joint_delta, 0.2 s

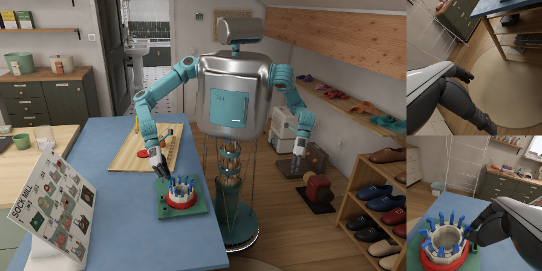R joints 56 39 -65 83 68 -39 30, 565 -132 133, -7 45 -89, 97 24 5, 0, tips 17 38 124, 17 53 126, 7 45 63. L joints -45 14 34 144 38 -73 -4, 192 365 90, -14 -3 -99, -99 -5 14, 96, tips 15 12 123, 21 -106 124, 4 -106 125. Torso joints 392. Base. Camera 1375 311 794, -84 -30 -45, -34 94 1

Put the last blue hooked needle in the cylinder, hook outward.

R500498492492504510495500t502512496i502487494m500500500 B500500500
